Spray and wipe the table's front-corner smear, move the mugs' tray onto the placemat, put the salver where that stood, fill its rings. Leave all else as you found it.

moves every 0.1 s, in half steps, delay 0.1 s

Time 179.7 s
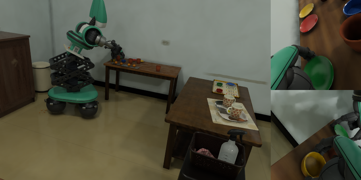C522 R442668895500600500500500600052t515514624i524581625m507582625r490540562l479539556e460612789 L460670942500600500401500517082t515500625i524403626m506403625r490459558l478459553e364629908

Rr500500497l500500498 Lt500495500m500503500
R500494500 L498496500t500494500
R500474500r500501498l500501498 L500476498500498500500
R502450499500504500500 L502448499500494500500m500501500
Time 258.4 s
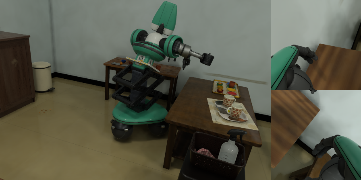C522 R642649794500600500525500597052t515513624i524580625m506581625r490540566l479539560e663598687 L624649864500600501415501447079t515500624i524406625m506406625r490460566l479461560e527626824

R431500541502484500500e497508559
R448498531502488500500
R472498516
R491500504
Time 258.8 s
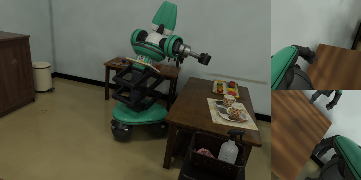C522 R628649802500600500515500599052t515513624i524580625m506581625r490540566l479539560e663601700 L624649864500600501415501447079t515500624i524406625m506406625r490460566l479461560e527626824

hold
hold
hold
B498506507
B493515519
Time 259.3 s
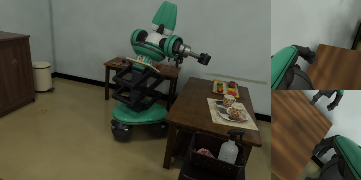C522 R628649802500600500515500599052t515513624i524580625m506581625r490540566l479539560e662602701 L624649864500600501415501447079t515500624i524406625m506406625r490460566l479461560e527626824

B488526532
B483536544
R496496501 B479543554
B477548561
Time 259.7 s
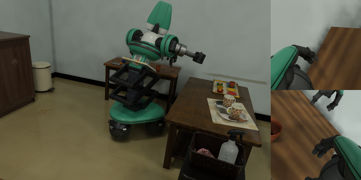C522 R608649814500600500506500600052t515513624i524580625m506581625r490540566l479539560e651602717 L598649876500600501420500439079t515500624i524406625m506406625r490460566l479461560e505626827

L499498498 B475551565
B474552567
B474551565
B477547560
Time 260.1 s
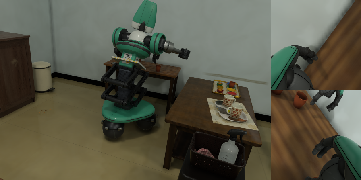C522 R562649835500600500487500599052t515513624i524580625m506581625r490540566l479539560e623602747 L540649893500600501434500425079t515500624i524406625m506406625r490460566l479461560e458626827

B480541553
B484534544
B489525532
B494514518
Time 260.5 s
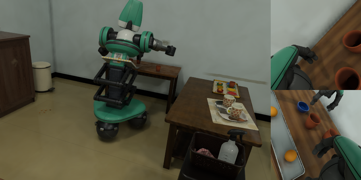C522 R520649844500600500471500596052t515513624i524580625m506581625r490540566l479539560e595602768 L489649898501600501447501415079t515500624i524406625m506406625r490460566l479461560e419626820

hold
hold
hold
hold
